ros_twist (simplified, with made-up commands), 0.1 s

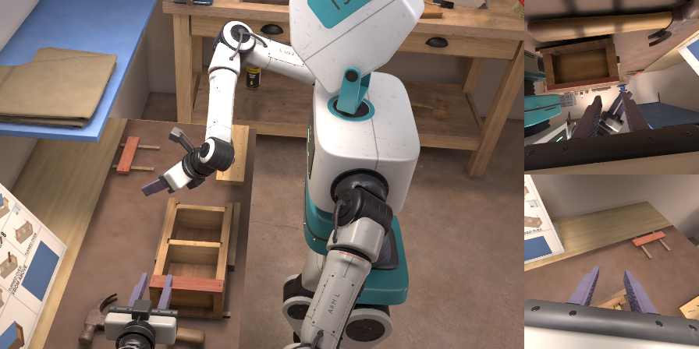R 509 -13 999, 62 -34 -71, -51 -86 -3, 52. L 453 279 993, 0 -96 -29, 100 0 0, 42. Base. Camera 254 1024 1974, 0 -75 -66, -100 -5 6

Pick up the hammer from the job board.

right_twist: {linear: {x: 0.000, y: -0.001, z: 0.000}, angular: {x: 0.00, y: -0.01, z: 0.09}}
right_gripper: {position: 0.052}
left_twist: {linear: {x: 0.000, y: 0.000, z: 0.000}, angular: {x: 0.00, y: 0.00, z: 0.00}}
left_gripper: {position: 0.042}
cmd_vel: {linear: {x: 0.194, y: 0.000}, angular: {z: 0.00}}
